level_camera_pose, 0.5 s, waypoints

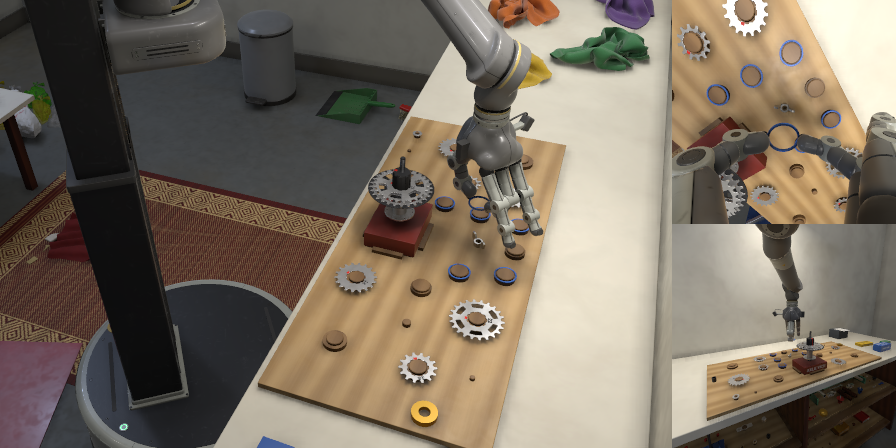R 257 806 1037, 2 100 0, 52 -1 -85, 32, tips 0 -29 158, 30 113 167, 0 26 160, -30 111 167. Base. Camera 924, 0 64 77, 100 1 0
R564702509502600500552499415032t500500500i500500500m500500500r500500500 B500500500

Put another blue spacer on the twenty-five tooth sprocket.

R542682516500600500552500415017t500503499i500503498m500496498r500497502
